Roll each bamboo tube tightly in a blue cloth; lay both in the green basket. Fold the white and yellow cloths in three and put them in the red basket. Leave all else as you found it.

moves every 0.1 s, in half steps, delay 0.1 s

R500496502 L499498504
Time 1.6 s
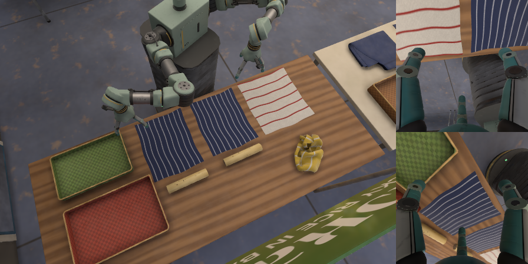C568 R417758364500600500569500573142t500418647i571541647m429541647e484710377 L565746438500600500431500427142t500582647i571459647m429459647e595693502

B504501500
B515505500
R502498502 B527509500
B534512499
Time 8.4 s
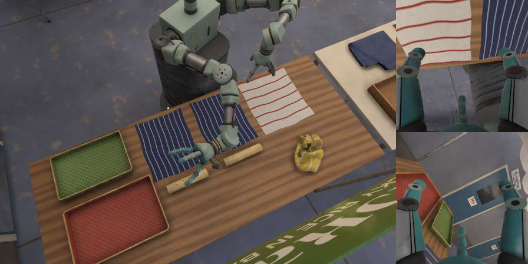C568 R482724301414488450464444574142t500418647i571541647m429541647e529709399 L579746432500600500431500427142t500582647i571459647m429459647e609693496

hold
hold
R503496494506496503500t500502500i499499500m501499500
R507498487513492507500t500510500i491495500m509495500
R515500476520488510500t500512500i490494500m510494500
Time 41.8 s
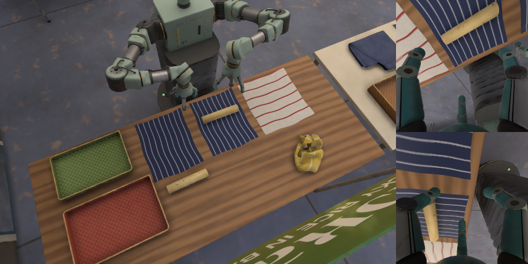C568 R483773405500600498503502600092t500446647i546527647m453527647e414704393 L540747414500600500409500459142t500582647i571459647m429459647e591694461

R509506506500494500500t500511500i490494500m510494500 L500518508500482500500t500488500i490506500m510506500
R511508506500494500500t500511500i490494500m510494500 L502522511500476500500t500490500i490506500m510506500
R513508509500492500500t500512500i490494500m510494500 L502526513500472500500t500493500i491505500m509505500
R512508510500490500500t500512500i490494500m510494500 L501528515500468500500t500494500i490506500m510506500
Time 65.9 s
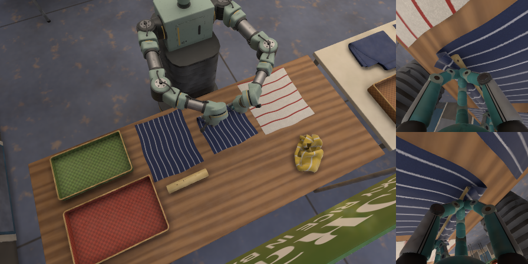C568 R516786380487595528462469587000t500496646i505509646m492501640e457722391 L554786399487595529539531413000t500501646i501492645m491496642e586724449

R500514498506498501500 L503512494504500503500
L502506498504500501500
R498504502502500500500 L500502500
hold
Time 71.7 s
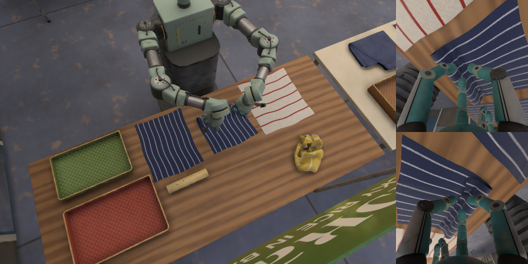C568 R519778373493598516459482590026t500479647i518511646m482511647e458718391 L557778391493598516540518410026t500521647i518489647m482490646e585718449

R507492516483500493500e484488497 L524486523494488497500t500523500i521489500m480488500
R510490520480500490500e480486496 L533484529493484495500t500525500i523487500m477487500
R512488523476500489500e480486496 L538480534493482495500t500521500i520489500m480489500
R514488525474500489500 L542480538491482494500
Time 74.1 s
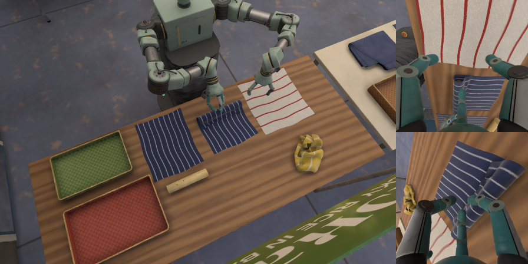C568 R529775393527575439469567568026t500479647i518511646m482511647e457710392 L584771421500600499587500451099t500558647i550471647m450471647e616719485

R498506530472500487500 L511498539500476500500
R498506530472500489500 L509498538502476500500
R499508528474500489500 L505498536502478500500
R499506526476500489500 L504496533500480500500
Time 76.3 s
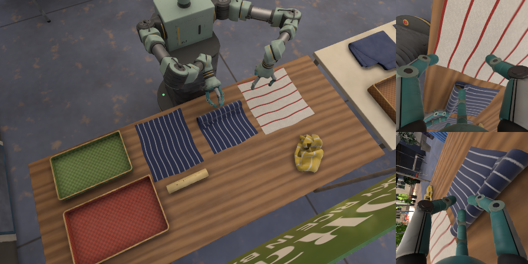C568 R529777401535550421479587545026t500479647i518511646m482511647e475710399 L588771433500600500596500472099t500558647i550471647m450471647e620721494

Rt500534496i496500506m503498505
Rt500545487i495501507m503498508
Rt500538484i495500505
Ri496500502
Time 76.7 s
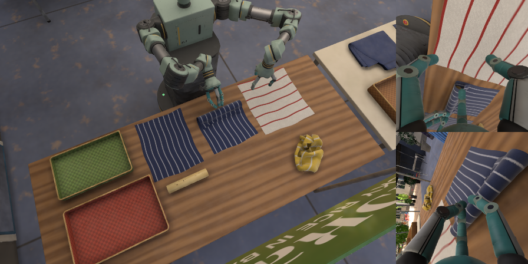C568 R529777401535550421479587545018t500510644i517512653m483510653e475710399 L588771432500600500596500472099t500558647i550471647m450471647e620721494

Rt500509494i496499500
Rt500505496i498500500
Rt500502498i499500500
Rt500492506
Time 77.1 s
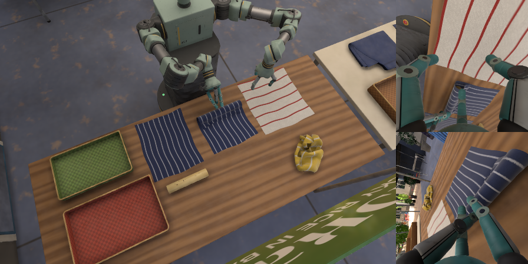C568 R529777401535550421479587545029t500532632i513512655m485509656e475710399 L588771433500600500596500472099t500558647i550471647m450471647e620721494

Rt500492506
Rt500493505
Rt500495501
Rt500495501
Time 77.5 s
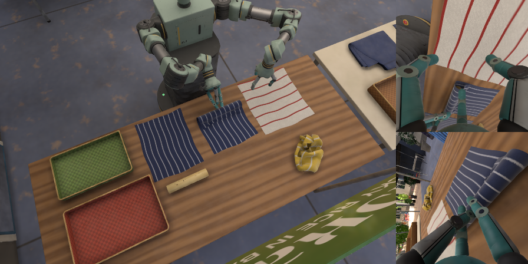C568 R529777401535550421479587545025t500526636i513512655m485508656e475710399 L588771433500600500596500472099t500558647i550471647m450471647e620721494

Rt500494502
Rt500493502
Rt500493502
Rt500492502
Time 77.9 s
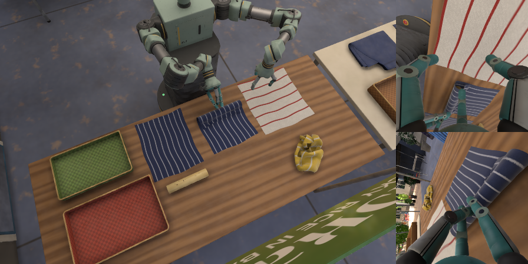C568 R529777401535550421479587545020t500519638i513512655m485508656e475710399 L588771433500600500596500472099t500558647i550471647m450471647e620721494

Rt500490504
Rt500488506
Rt500487506
Rt500486506
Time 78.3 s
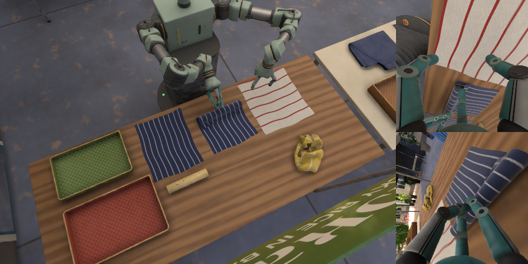C568 R529777401535550421479587545012t500507642i513512655m485508656e475710399 L588771433500600500596500472099t500558647i550471647m450471647e620721494

Rt500486505
R497500504498500500500t500486504
R495506505496500497500t500486504
R494516509493500497500t500485503
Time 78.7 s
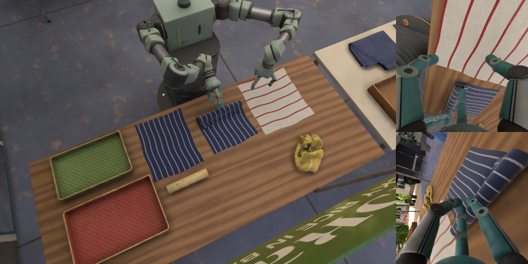C568 R529777401535550421479587545014t500490649i513512655m485508656e475710399 L588771433500600500596500472099t500558647i550471647m450471647e620721494

R494522511491500494500t500484502e520532504
R493526513491498494500t500483502e523534506
R493526513491498494500t500481502e521538506
R493524513491498494500t500481501e525528509
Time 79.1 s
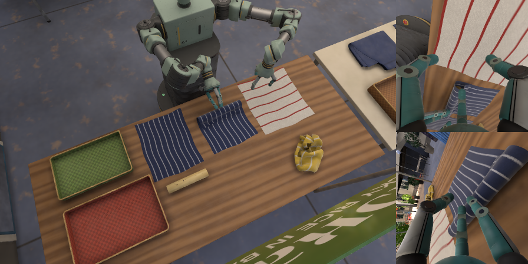C568 R529780402537546419481589542027t500470652i513512655m485508656e479713400 L588771433500600500596500472099t500558647i550471647m450471647e620721494

R494518511493498497500t500483499
Rt500487498
R497502504t500488497
Rt500488497
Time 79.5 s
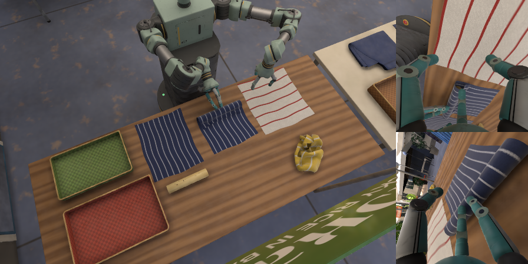C568 R528784403539542418482591538042t500448652i513512655m485508656e482716402 L588771432500600500596500472099t500558647i550471647m450471647e620721494

Rt500488497
Rt500487496
hold
R498500502
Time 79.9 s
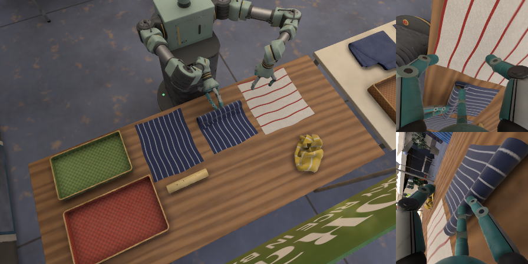C568 R528784403539542418482591538052t500433649i513512655m485508656e482716402 L588771432500600500596500472099t500558647i550471647m450471647e620721494

Rt500497499
R498502502t500496500
R496502501
R495502503
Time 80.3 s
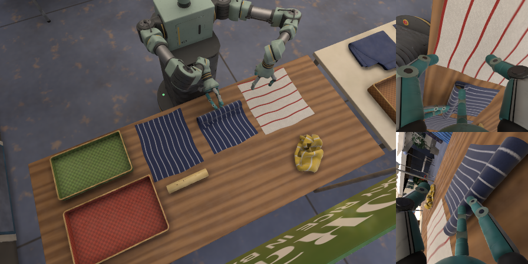C568 R529784403539542418482591538056t500426647i513512655m485508656e482717402 L588771433500600500596500472099t500558647i550471647m450471647e620721494

R495502503t500499500
R497502504
R498502502
hold
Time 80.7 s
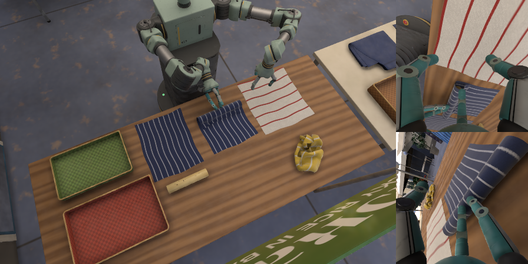C568 R528785403539542418482591538058t500424647i513512655m485508656e483717402 L588771433500600500596500472099t500558647i550471647m450471647e620721494

hold
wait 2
R501498496
R502496488
R505496483
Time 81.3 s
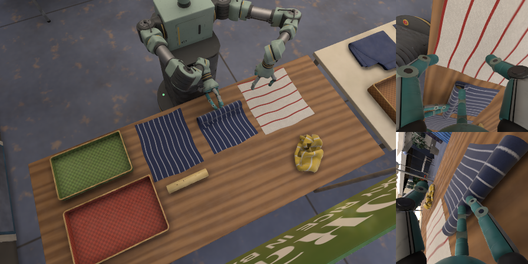C568 R528785403539542418482591538057t500424647i513511655m485508656e483718402 L588771433500600500596500472099t500558647i550471647m450471647e620721494

R508496479
R508496479502500498500
R508498479
R508498479
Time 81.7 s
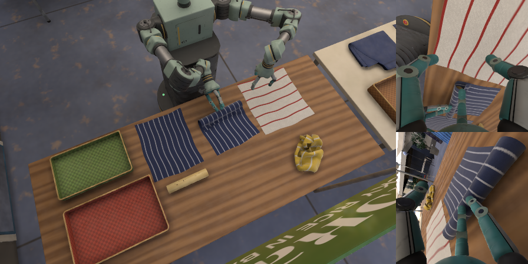C568 R530785400538542418482591538057t500424647i512510655m485508656e480718400 L588771433500600500596500472099t500558647i550471647m450471647e620721494

R508500479
R508500479
R508502479
R508502479
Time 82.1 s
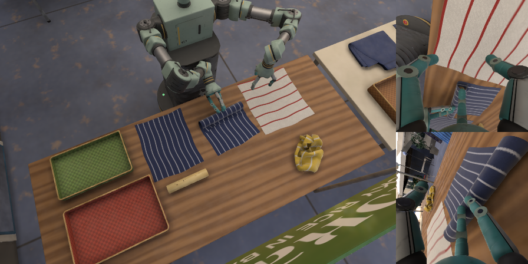C568 R532785397539542418483591538055t500424647i511508655m485507656e477718399 L588771433500600500596500472099t500558647i550471647m450471647e620721494

R508502479
R506502477
R506504477
R506504479
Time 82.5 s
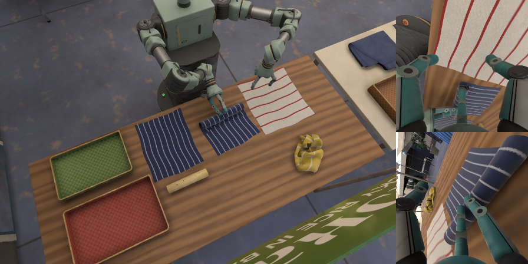C568 R533785393539542418483591538055t500424647i511507655m485506655e475718398 L588771433500600500596500472099t500558647i550471647m450471647e620721494

R506502479
R506502481
R508504479
R508504479
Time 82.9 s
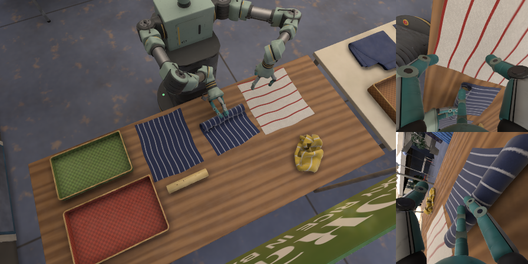C568 R535785390539542418483591538054t500424647i511507654m485507655e474718397 L588771433500600500596500472099t500558647i550471647m450471647e620721494

R508504479
R506504479
R506504479
hold
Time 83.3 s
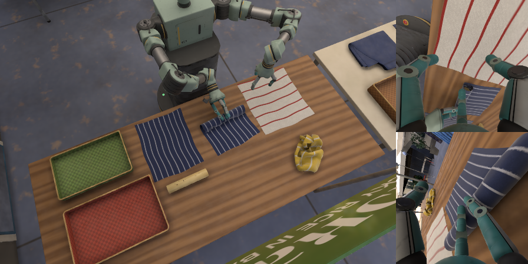C568 R537786386539542418483591538054t500424647i511507654m485507655e473718397 L588771433500600500596500472099t500558647i550471647m450471647e620721494

hold
hold
hold
hold
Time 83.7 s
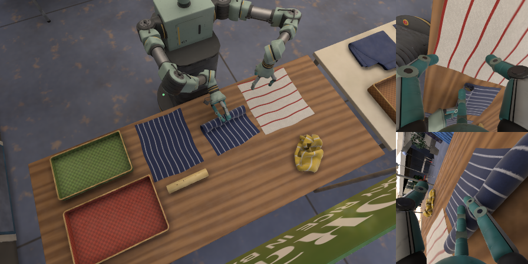C568 R538786384539542418483591538054t500424647i510507654m485507655e472718396 L588771433500600500596500472099t500558647i550471647m450471647e620721494

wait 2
R498502498
R502504490500500502500
R505504483
R506506479
R506506479
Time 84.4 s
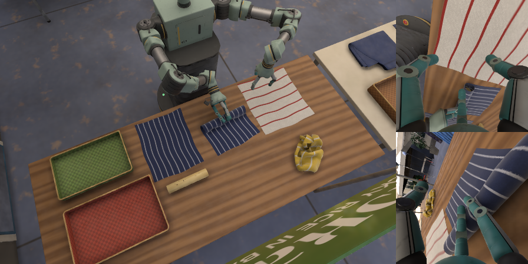C568 R538786383539542418482591538054t500424647i510507654m485507655e472718396 L587771433500600500596500472099t500558647i550471647m450471647e620721494

R506506479
R506504479
R506504479
R506504479
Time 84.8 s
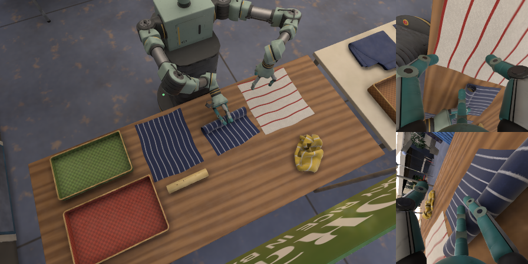C568 R540786379539542418482591538054t500424647i510506654m485506655e472718396 L588771433500600500596500472099t500558647i550471647m450471647e620721494

R506504479
R506504479
R506504479
R506506479
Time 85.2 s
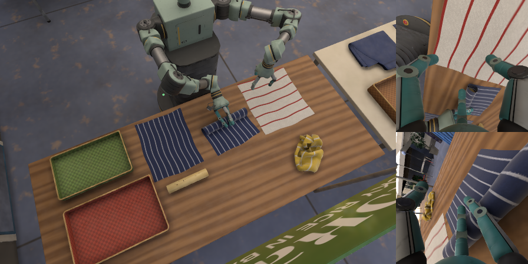C568 R541787376539542418482591538054t500424647i510507654m485508656e471718396 L588771433500600500596500472099t500558647i550471647m450471647e620721494

R506504479
R506504479
R506504479
R506504479
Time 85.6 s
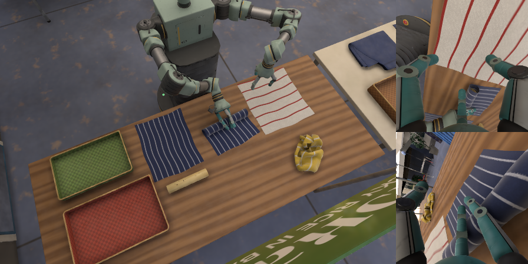C568 R543787372538542418482591538055t500424647i510508655m485508656e471718396 L588771433500600500596500472099t500558647i550471647m450471647e620721494

R506504479
R506504479
R506506479
R508504479
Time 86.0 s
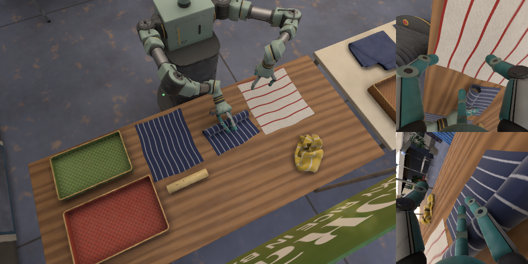C568 R545788369538542418481591538055t500424647i511509655m485508656e471719396 L588771433500600500596500472099t500558647i550471647m450471647e620721494

R508504479
R508504479
R508506481
R506504481
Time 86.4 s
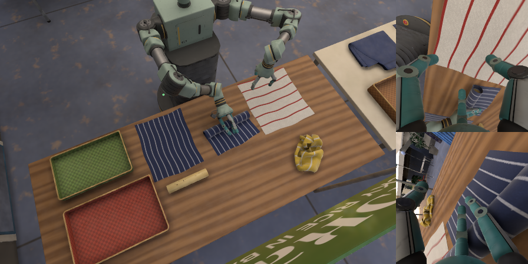C568 R547788365538543418481590538056t500424647i511509655m485508656e472719396 L588771433500600500596500472099t500558647i550471647m450471647e620721494

R506504481
R506504479
R508506479
R505504483
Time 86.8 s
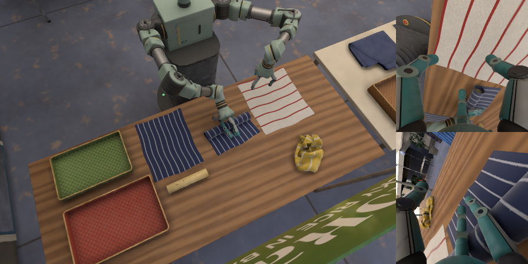C568 R548789362538543418481590538056t500424647i511510655m485508656e472720396 L588771433500600500596500472099t500558647i550471647m450471647e620721494

R504502491
hold
hold
hold
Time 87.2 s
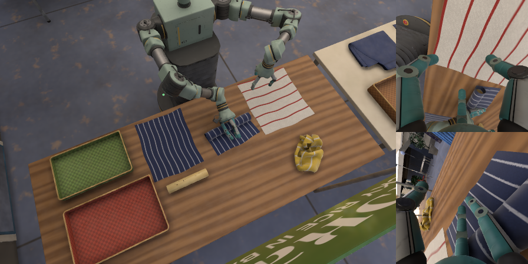C568 R549790359538543418481590538056t500424647i512510655m485508656e472721396 L588771432500600500596500472099t500558647i550471647m450471647e620721494

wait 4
R498490502
R498482500e493502497
R498470500e483500493
R496464501e481500492
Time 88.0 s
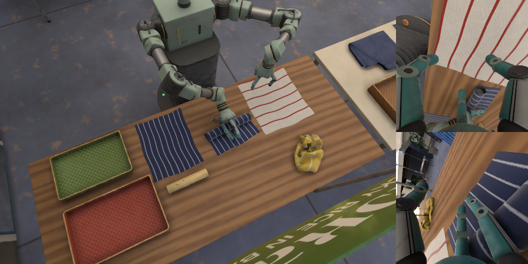C568 R549789359538543418481590538057t500424647i512512655m485508656e472720396 L588771432500600500596500472099t500558647i550471647m450471647e620721495

R492460511e479492492
R488458520
R490468520
hold
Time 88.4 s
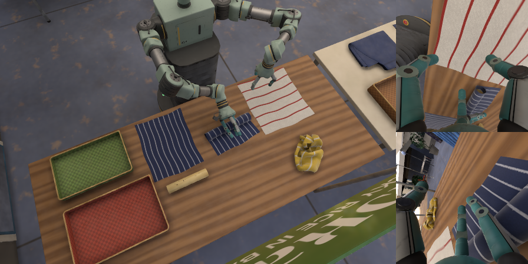C568 R549783360539542418482591538057t500424647i512512655m485508656e469719395 L588771432500600500596500472099t500558647i550471647m450471647e620721495

hold
hold
R494492509
R491488517
R487484528
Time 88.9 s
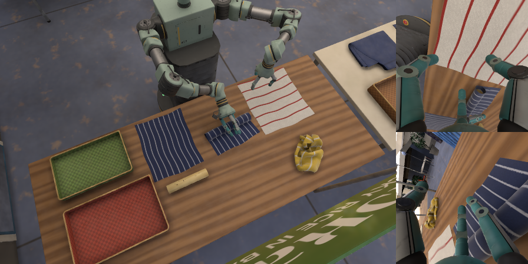C568 R548782361539542418482591538057t500424647i512512655m485508656e468718395 L588771432500600500596500472099t500558647i550471647m450471647e620721495

R483482535
R480484543
R479490549500498500500
R475496554500496500500
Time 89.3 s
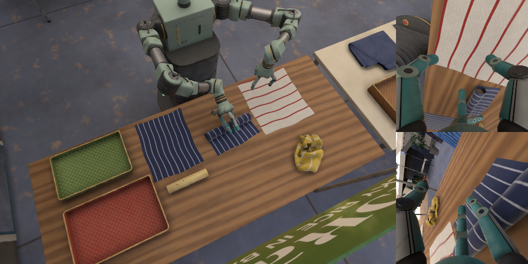C568 R546780365539542418482591538057t500424647i512512655m485508656e467716395 L588771433500600500596500472099t500558647i550471647m450471647e620721495

R473500556500494500500
R473502556500494500500
R474506552500494500500
R478512541
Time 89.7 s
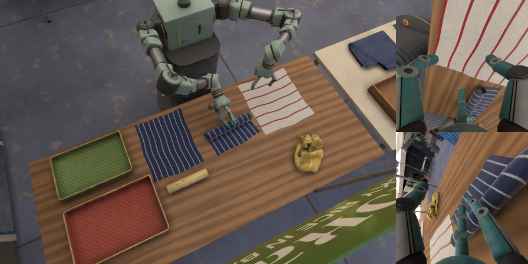C568 R543779375541542419481591538057t500424647i512512655m485508656e466716394 L588771433500600500596500472099t500558647i550471647m450471647e620721495

R484516532
R488520520500498500500
R493522515
R494516509
